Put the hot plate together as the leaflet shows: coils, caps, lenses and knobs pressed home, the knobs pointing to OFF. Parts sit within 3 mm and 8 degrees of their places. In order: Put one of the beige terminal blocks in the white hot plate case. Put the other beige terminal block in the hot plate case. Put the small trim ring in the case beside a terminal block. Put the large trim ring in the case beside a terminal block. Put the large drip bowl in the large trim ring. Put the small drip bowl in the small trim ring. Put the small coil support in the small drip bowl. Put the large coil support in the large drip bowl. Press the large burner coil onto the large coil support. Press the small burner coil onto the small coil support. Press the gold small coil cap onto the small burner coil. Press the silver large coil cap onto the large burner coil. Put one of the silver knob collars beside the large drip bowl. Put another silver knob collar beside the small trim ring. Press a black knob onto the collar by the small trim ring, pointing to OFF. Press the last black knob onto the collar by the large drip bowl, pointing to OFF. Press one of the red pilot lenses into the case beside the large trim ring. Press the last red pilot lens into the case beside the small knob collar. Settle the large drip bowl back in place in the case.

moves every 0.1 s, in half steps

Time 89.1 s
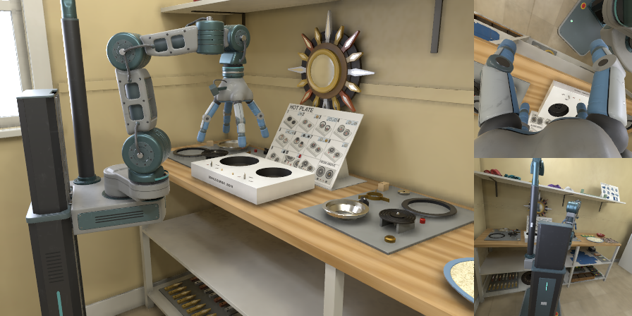C515 R501564540499600502477498597160t500407658i593500658m500593658r407500658e434505533

R545514449504532500500e532498510
R547516435504538500500e538498507
R547518419504542500500e542498503
R543522405502546498500e544500499
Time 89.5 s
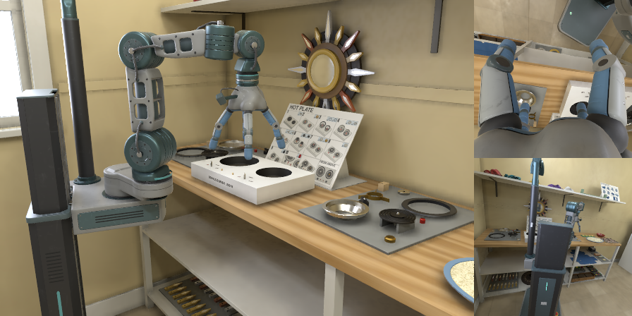C515 R509567529499600506499494600160t500407658i593500658m500593658r407500658e442505534

R537524393502550498500e544502495
R524528382500552498500e544502489
R512530372500552498500e540502485
R496534368498554498500e536504482
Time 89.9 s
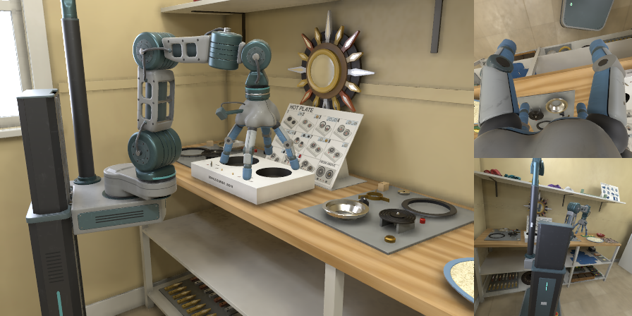C515 R516574503502600508538492592160t500407658i593500658m500593658r407500658e452506531

R478538366496554500500e532506478
R460538367494552500500e526508476
R444538375494550502500e520510474
R430538385494548502500e514510474
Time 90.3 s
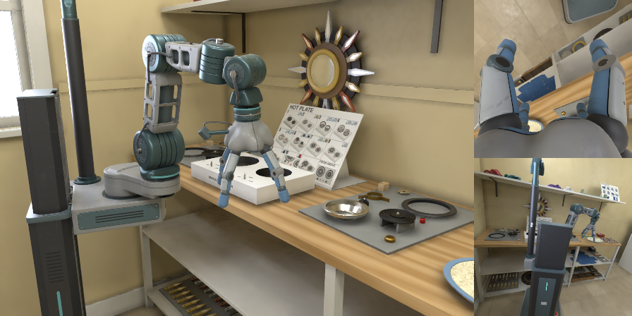C515 R508583475504600505569493572160t500407658i593500658m500593658r407500658e458507524

R423538399494544504500e508510474
R419534413494540504500e504510476
R419530427494536504500e502510478
R425526443496530506500e500508482
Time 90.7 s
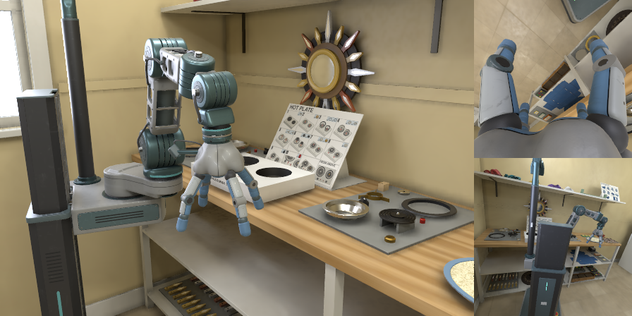C515 R492590457503600502587496549160t500407658i593500658m500593658r407500658e459510518

R435522457496524506500e498506484
R450518469496518504500e498506490
R464512481498514502500e498504494
R482506492
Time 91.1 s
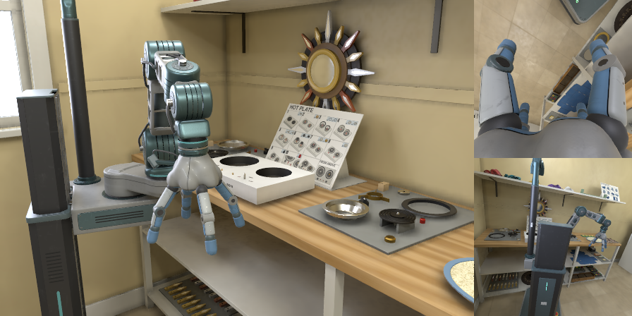C515 R481594450501600501593499536160t500407658i593500658m500593658r407500658e458511515

R494502498498502502500
hold
hold
hold
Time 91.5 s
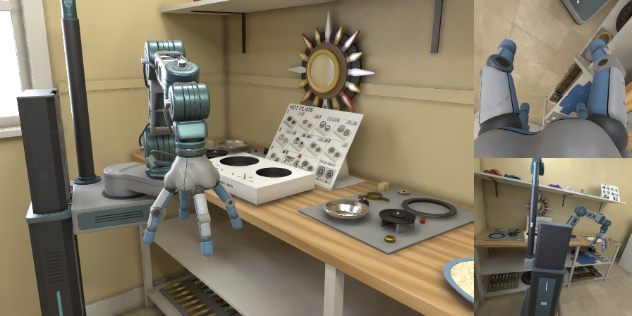C515 R480594449500600500594500535160t500407658i593500658m500593658r407500658e458511516

hold
B500500503
B500500508
B501500515
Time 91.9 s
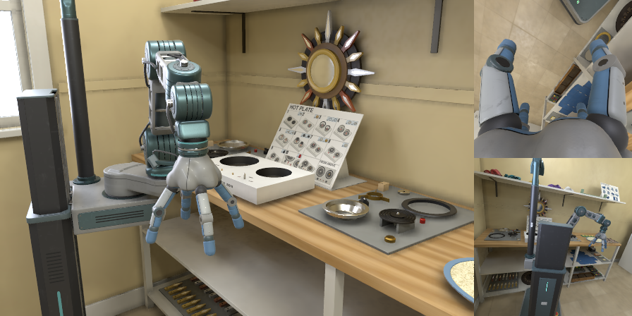C515 R481594450500600500593500536160t500407658i593500658m500593658r407500658e459511516

B501500522
B501500529
B501500535
B501500541
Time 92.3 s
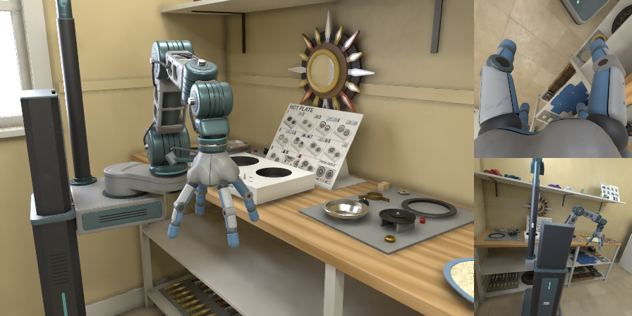C515 R492594459500600500589500545160t500407658i593500658m500593658r407500658e462511521

R502500502 B501500546
B502500552
B502500557
B502500562
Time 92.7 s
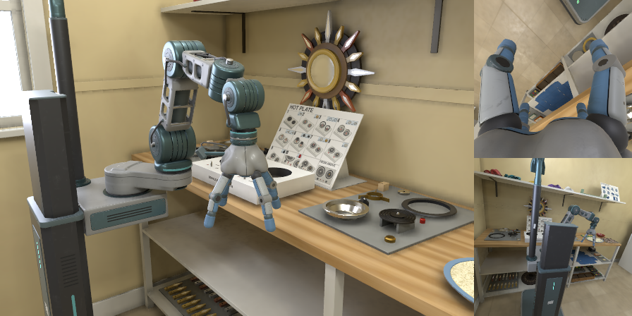C515 R508594475500600500581500559160t500407658i593500658m500593658r407500658e468511532

B502500565
B502500569
B502500573
B502500577
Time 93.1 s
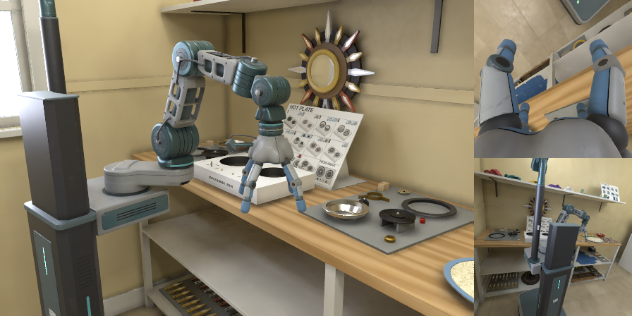C515 R524594501500600500566500575160t500407658i593500658m500593658r407500658e474511547

R500498502 B503500580
B503500581
R502500502 B503500583
B503500584
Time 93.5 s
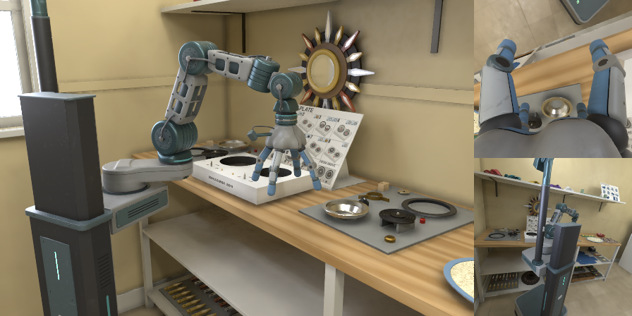C515 R536594534500600500546500589160t500407658i593500658m500593658r407500658e475511566

B503500584
B502500584
B502500584
B503500582
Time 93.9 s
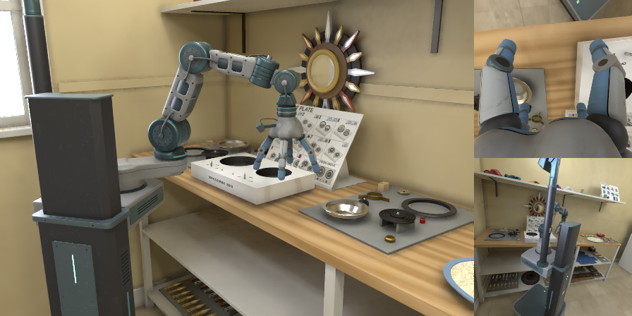C515 R540594570500600500522500598160t500407658i593500658m500593658r407500658e473511585

B503500580
B503500578
B502500576
B502500572
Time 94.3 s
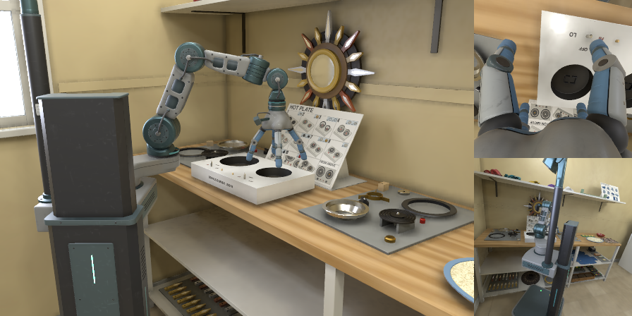C515 R534594603500600500498500600160t500407658i593500658m500593658r407500658e465511602

B502500568
R500500498 B502500563
B502500559
B502500554
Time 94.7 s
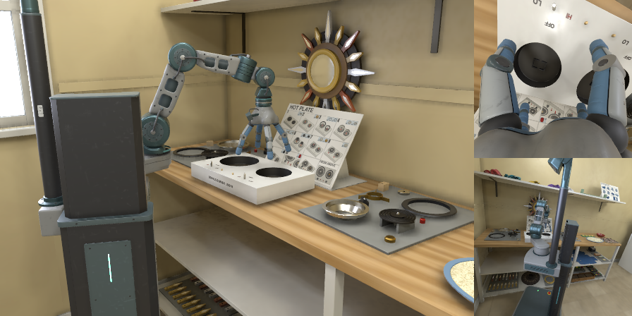C515 R525594627500600500479500598160t500407658i593500658m500593658r407500658e457511614

B502500549
B502500543
B501500537
R500500498 B501500530
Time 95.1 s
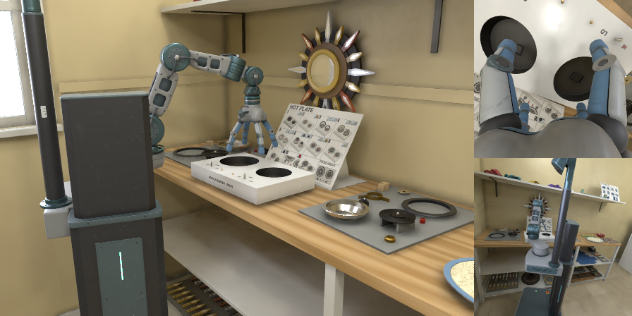C515 R516594642500600500468500595160t500407658i593500658m500593658r407500658e449511622

B501500524
B501500518
R502498498 B500500511
R502498498 B500500504
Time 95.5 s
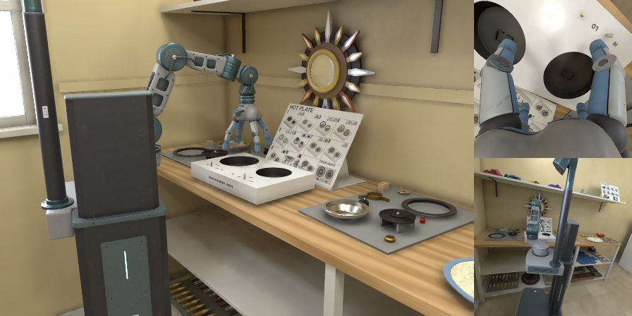C515 R512594648500600500462500593160t500407658i593500658m500593658r407500658e446511624

B505500502
B513500504
B522500507
B531500511
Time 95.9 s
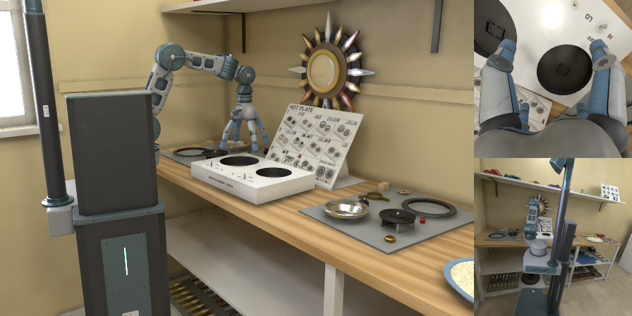C515 R508594656500600500461500592160t500407658i593500658m500593658r407500658e444511629

B540501515
B548501518
B554501518
B560501519
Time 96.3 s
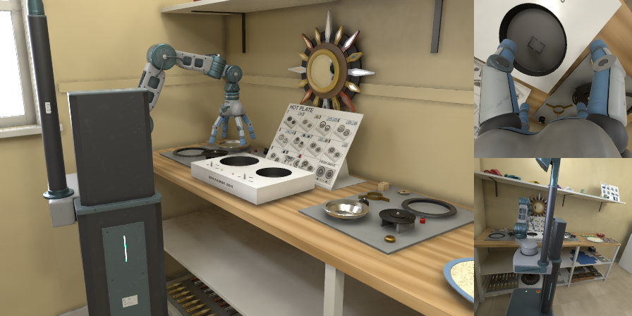C515 R495594681500600500456500590160t500407658i593500658m500593658r407500658e433511650

B564501521
R498500502 B566502522
R498500502 B567502522
B568501521
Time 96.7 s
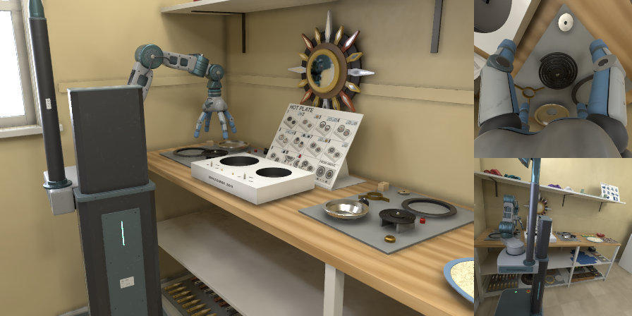C515 R475594715500600500450500587160t500407658i593500658m500593658r407500658e415511679

B566501519
B563501521
B559501520
R500500498 B553501517
